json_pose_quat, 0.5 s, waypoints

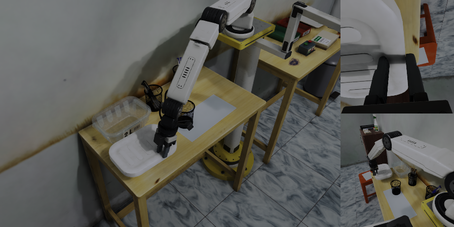R 734 188 841, 26 -1 -97, 3 100 0, 21. Camera 1168 725 1671, -48 -55 -68, -75 67 -1
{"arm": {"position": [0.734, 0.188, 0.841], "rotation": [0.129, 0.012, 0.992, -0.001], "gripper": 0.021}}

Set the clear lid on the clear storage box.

{"arm": {"position": [0.722, 0.126, 0.911], "rotation": [0.125, 0.001, 0.992, 0.006], "gripper": 0.000}}
